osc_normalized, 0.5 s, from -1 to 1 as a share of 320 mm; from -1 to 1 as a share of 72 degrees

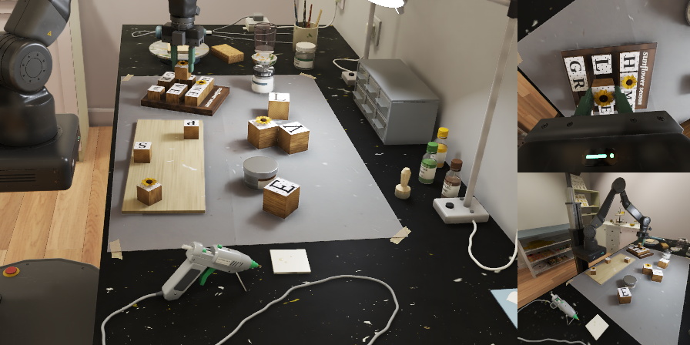R 447 338 93, 0 -1 -100, 93 -37 0, 37. Base. Camera 371 -1443 764, 15 86 -49, 99 -15 5

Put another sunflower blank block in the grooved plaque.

[0.012, 0.014, -0.053, -0.008, 0.006, -0.002, 0.50, 0.000, 0.000, 0.000]
